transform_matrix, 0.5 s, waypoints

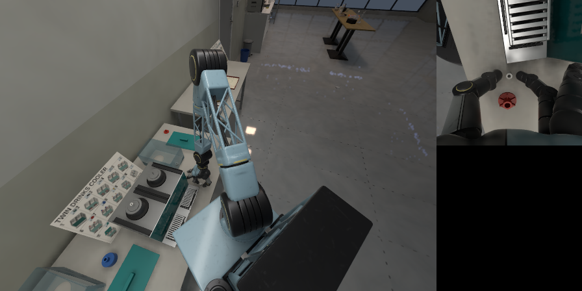R 424 -24 25, -6 20 -98, 91 41 3, 28, tips 0 -27 175, 30 119 162, 0 25 178, -30 125 157. Base. Camera 0 156 993, 49 -39 -78, -62 -79 0
matrix: -0.403 0.913 -0.058 0.424 0.892 0.407 0.198 -0.024 0.204 0.028 -0.979 0.025; gripper: 0.028; thumb: 0.000 -0.027 0.175; index: 0.030 0.119 0.162; middle: 0.000 0.025 0.178; ring: -0.030 0.125 0.157
base: 0.000 0.000 0.000

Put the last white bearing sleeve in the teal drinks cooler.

matrix: -0.403 0.913 -0.057 0.424 0.892 0.406 0.199 -0.024 0.204 0.029 -0.978 0.025; gripper: 0.012; thumb: 0.000 -0.019 0.175; index: 0.030 0.125 0.156; middle: 0.000 0.015 0.178
